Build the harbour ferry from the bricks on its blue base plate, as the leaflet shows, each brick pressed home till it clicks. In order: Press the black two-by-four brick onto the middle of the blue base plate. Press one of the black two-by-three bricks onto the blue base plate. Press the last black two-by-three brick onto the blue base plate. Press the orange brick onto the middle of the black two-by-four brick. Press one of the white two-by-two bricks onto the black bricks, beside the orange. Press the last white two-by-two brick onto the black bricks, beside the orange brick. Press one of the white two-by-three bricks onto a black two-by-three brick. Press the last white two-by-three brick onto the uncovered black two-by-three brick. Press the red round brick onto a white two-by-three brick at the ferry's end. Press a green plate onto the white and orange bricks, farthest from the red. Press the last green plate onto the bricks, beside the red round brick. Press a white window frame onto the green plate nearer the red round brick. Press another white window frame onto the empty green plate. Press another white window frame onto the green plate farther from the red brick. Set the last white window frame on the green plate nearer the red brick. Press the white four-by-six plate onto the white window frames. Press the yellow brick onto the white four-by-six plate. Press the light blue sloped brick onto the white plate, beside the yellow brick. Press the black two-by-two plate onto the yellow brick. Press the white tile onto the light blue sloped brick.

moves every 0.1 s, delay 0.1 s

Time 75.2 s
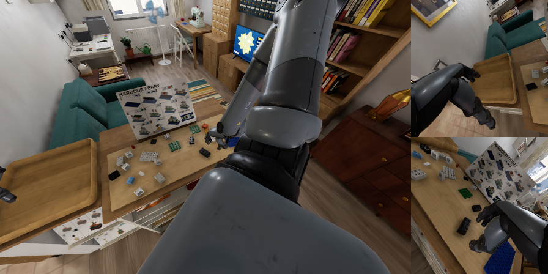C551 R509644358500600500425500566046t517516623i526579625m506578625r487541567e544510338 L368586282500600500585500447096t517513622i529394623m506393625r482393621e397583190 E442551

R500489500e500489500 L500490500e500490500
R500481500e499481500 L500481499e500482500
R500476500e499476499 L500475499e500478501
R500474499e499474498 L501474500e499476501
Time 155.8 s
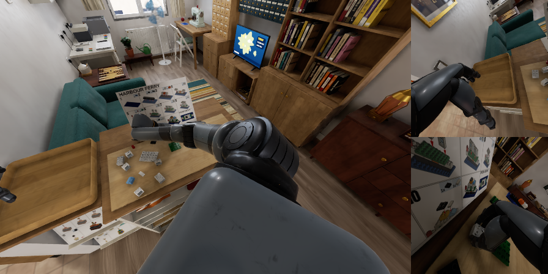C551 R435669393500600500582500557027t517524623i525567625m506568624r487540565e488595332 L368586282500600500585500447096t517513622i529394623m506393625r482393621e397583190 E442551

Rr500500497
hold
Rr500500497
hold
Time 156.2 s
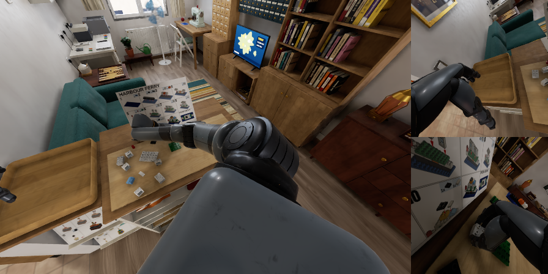C551 R435669393500600500582500557026t517524623i525567624m506567624r487540561e488595332 L368586282500600500585500447096t517513622i529394623m506393625r482393621e397583190 E442551

R500498500
R501492500r500501497
R505486501
R519485503500501500500
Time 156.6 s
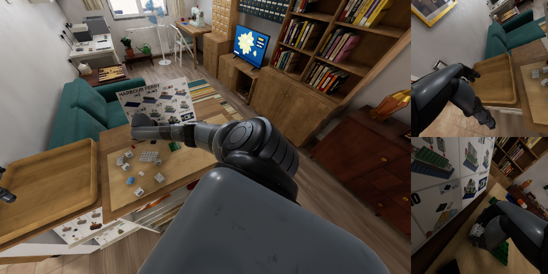C551 R435667393500600500582500557026t517524623i525567624m506567624r487541558e489595333 L368586282500600500585500447096t517513622i529394623m506393625r482393621e397583190 E442551

R535487505499503500500e542504516
R548490508500504500500r500501499e551503516
R554492509500504500500
R556493509499505500500
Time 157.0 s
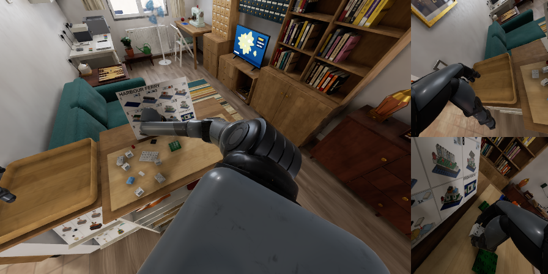C551 R451662395500600500584500554026t517524623i525567624m506567624r487542557e505596339 L368586282500600500585500447096t517513622i529394623m506393625r482393621e397583190 E442551

R555493508499505500500
R554493508500504500500
R555493508500504499500
R555493509500505499500e543489500
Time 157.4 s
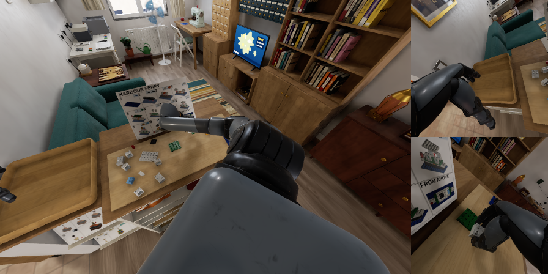C551 R475659399499600500587501549026t517524623i525567624m506567624r486542556e527596341 L368586282500600500585500447096t517513622i529394623m506393625r482393621e397583190 E442551

R555494509500505500500e541486499
R555494509500505500500
R555493508499504499500
R555493508499504499500
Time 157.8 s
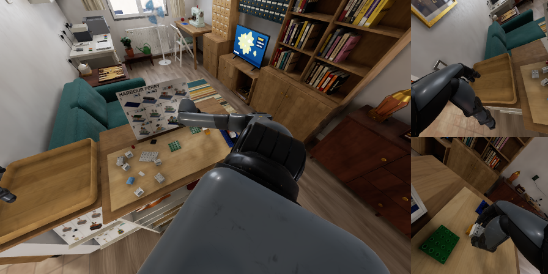C551 R498656403499600500591501542026t517524623i525567624m506567624r486542556e545591340 L368586282500600500585500447096t517513622i529394623m506393625r482393621e397583190 E442551

R555493508500505500500
R554493508500505500500e532481492
R553494508500504499500
R545497507500503499500
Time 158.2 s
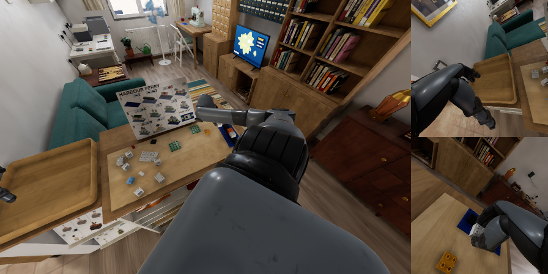C551 R522653407499600500593501536026t517524623i525567624m506567624r486542556e560584336 L368586282500600500585500447096t517513622i529394623m506393625r482393621e397583190 E442551

R534500505500503499500
R520506503
R509509501
R502507500
